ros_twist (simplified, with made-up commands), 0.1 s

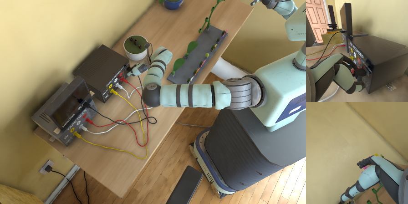R 487 -127 326, 7 99 12, 98 -9 19, 81, tips 13 -10 103, 18 89 104, 3 90 105. L 507 484 75, 62 31 -72, 46 -89 1, 9, tips 14 -23 91, 15 -52 93, 5 -38 53. Base. Camera -211 701 1182, 41 -20 -89, -44 -90 0

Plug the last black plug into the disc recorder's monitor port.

right_twist: {linear: {x: 0.000, y: 0.000, z: 0.000}, angular: {x: 0.00, y: 0.00, z: 0.00}}
right_gripper: {position: 0.081}
right_thumb: {thumb_x: 0.000, thumb_y: 0.000, thumb_z: 0.000}
right_index: {index_x: 0.000, index_y: 0.000, index_z: 0.000}
right_middle: {middle_x: 0.000, middle_y: 0.000, middle_z: 0.000}
left_twist: {linear: {x: 0.017, y: 0.007, z: 0.003}, angular: {x: 0.00, y: 0.00, z: 0.00}}
left_gripper: {position: 0.000}
left_thumb: {thumb_x: 0.000, thumb_y: 0.000, thumb_z: 0.000}
left_index: {index_x: 0.000, index_y: 0.000, index_z: 0.000}
left_middle: {middle_x: 0.000, middle_y: 0.000, middle_z: 0.000}
cmd_vel: {linear: {x: 0.000, y: 0.000}, angular: {z: 0.00}}
